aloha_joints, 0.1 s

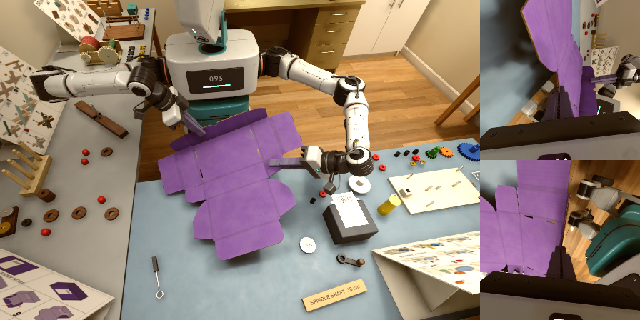R joints 117 54 -89 127 -52 72 -20, 305 -76 172, -7 48 -87, -100 -8 3, 2. L joints 95 43 -95 66 -28 98 12, 457 154 140, -45 -72 -52, -2 -58 82, 2. Torso joints 231. Base. Camera 879 -29 771, -58 10 -81, 15 99 1
[1.653, 0.752, -1.651, 1.152, -0.490, 1.711, 0.208, 0.02, 2.041, 0.942, -1.555, 2.208, -0.906, 1.254, -0.357, 0.02, 0.231, 0.000, 0.000, 0.000]

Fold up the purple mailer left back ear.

[1.750, 0.760, -1.668, 1.298, -0.694, 1.582, 0.199, 0.00, 2.014, 0.881, -1.591, 2.162, -0.959, 1.265, -0.358, 0.00, 0.231, 0.000, 0.000, 0.000]
